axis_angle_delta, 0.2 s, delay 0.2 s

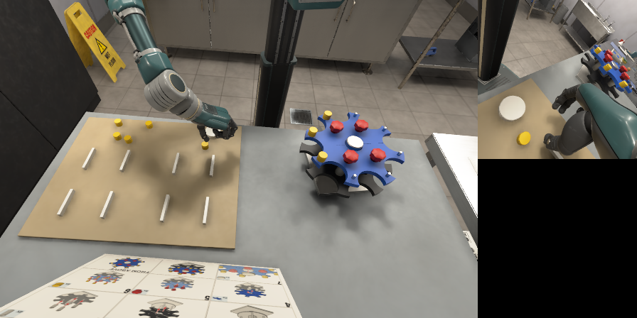R 337 -321 83, 0 2 -100, -12 99 2, 44, tips 15 17 124, 24 76 125, 6 76 125, -10 40 66, -21 39 60. Base. Camera 808 -357 611, -58 13 -81, 17 98 4

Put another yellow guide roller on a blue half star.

position: -1.9 -3.6 -3.3; rotation: -0.22 -0.05 -0.97 5.3; gripper: 4.4; thumb: 0.0 0.0 0.0; index: 0.0 0.0 0.0; middle: 0.0 0.1 0.1; ring: 0.0 0.0 0.0; little: 0.0 0.0 0.0
base: 0.0 0.0 0.0
